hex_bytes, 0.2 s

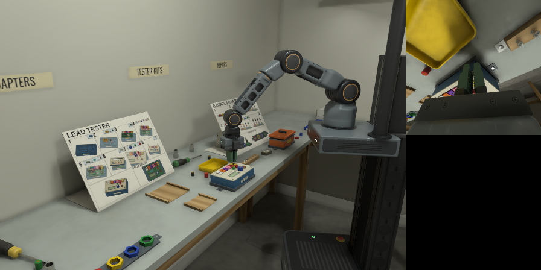R 127 480 1272, 0 100 -3, 91 1 41, 7. Base. Camera 540, 0 28 96, 100 1 0

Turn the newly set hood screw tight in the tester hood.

80080180080C8057FBFFF800800800
